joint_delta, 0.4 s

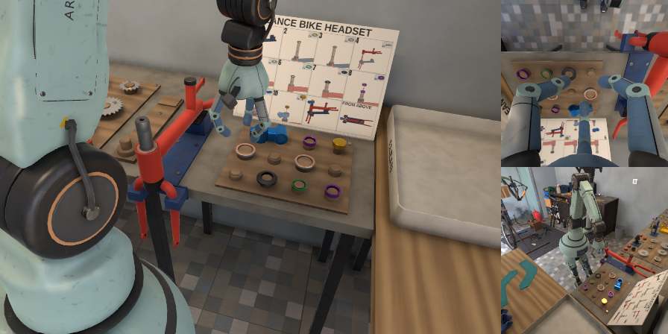R joints 9 8 126 3 39 -80, 357 -58 178, 1 1 -100, 37 93 1, 49, tips 0 -33 147, 27 16 146, -28 16 146. Torso joints 285. Base. Camera -195 -296 598, 70 28 -66, 40 -92 4

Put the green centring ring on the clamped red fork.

R596640409512453392499t500500500i500499500m500499500
